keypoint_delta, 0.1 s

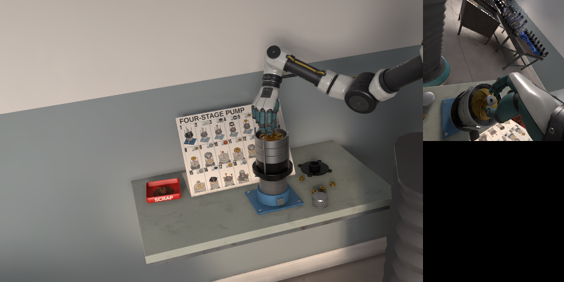R 142 601 1338, 0 100 0, -46 -1 -89, 31, tips 15 24 124, 23 70 125, 7 70 125, -10 40 66, -21 39 60. Base. Camera 880, -4 43 90, 100 9 0

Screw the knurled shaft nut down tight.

R501500500500499506499499496t500500500m500500500r500500499l500500500 B500500500
